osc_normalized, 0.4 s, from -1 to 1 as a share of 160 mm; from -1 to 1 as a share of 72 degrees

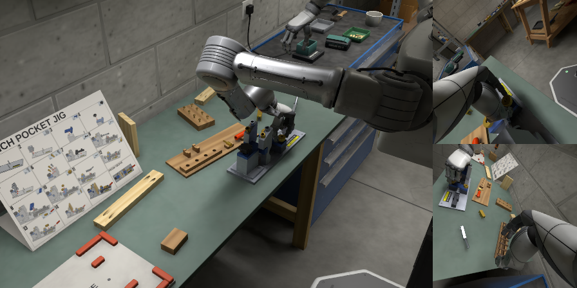R 609 -456 1057, 0 0 -100, 57 82 0, 51, tips 13 17 134, 25 85 136, 7 85 135, -11 44 71. L 461 -63 920, 0 1 -100, 31 95 1, 17, tips 15 -28 134, 17 -75 135, 7 -47 79, -11 -44 71. Base. Camera -52 1103 1806, 45 -67 -59, -83 -55 0

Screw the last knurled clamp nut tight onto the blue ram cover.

[-0.001, -0.003, -0.001, 0.000, 0.000, 0.000, 0.01, 0.000, 0.000, 0.000, 0.000, 0.000, 0.000, 0.000, 0.000, 0.000, 0.000, 0.000, 0.000, -0.005, -0.019, 0.009, -0.005, 0.003, 0.682, 0.67, 0.000, 0.000, 0.000, 0.000, 0.000, 0.000, 0.000, 0.000, 0.000, 0.000, 0.000, 0.000, 0.000, 0.000, 0.000]
